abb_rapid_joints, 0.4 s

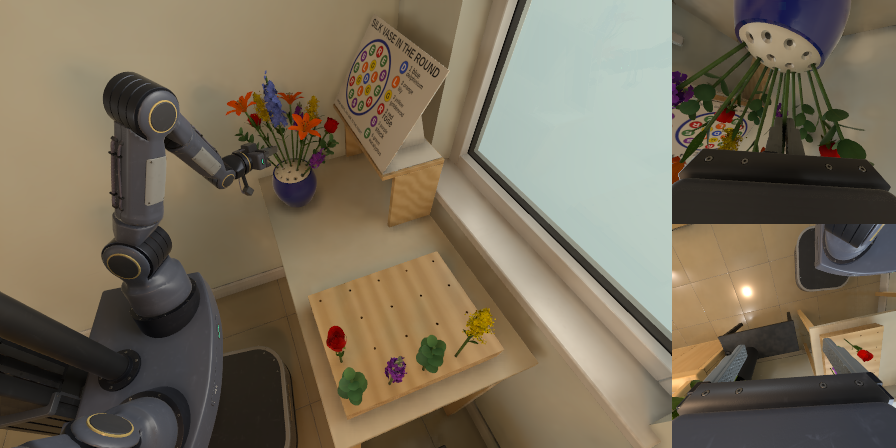R joints 35 -13 19 82 -15 104 -20, 282 -376 409, 0 0 -100, 0 100 0, 110. L joints -11 27 -69 130 -8 -51 29, 386 567 178, 65 70 -30, -76 62 -21, 5. Torso joints 518. Base. Camera 458 -298 806, 8 63 -77, 98 -20 -6
T_ROB_R: MoveAbsJ [34.5,-13.1,19.5,82.1,-15.5,104.3,-19.9], vmax, fine, tool0;
T_ROB_R: g_MoveTo 110.0;
T_ROB_L: MoveAbsJ [-11.1,26.5,-68.7,129.7,-8.3,-50.5,28.8], vmax, fine, tool0;
T_ROB_L: g_MoveTo 4.5;
Set_torso [518.4];
Set_base [0.0,0.0,0.0];

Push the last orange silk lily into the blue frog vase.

T_ROB_L: MoveAbsJ [-8.6,30.3,-67.1,129.4,-7.8,-52.9,31.3], vmax, fine, tool0;
T_ROB_L: g_MoveTo 0.0;
